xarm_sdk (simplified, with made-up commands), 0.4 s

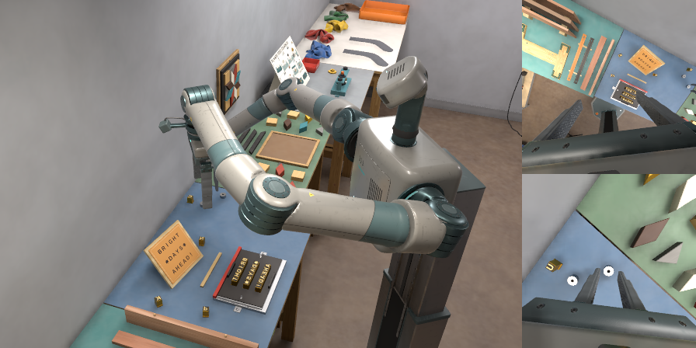R 386 -752 53, 0 0 -100, -100 0 0, 41. L 569 -103 544, 0 0 -100, 0 -100 0, 128. Base. Camera 729 989 1359, -23 -79 -57, -96 26 3
right.set_servo_cartesian([386.3, -752.3, 52.7, 179.8, 0.0, -90.3])
right.set_gripper_position(275)
left.set_servo_cartesian([569.1, -103.0, 544.0, -179.8, 0.1, 0.0])
left.set_gripper_position(850)
base.move(0.0, 0.0, 0.0)

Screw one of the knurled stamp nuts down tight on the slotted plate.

right.set_servo_cartesian([386.0, -751.0, 18.8, 179.7, 0.1, -89.8])
left.set_servo_cartesian([569.0, -103.0, 544.0, -179.9, 0.1, 0.0])
base.move(0.1, -0.1, 0.0)
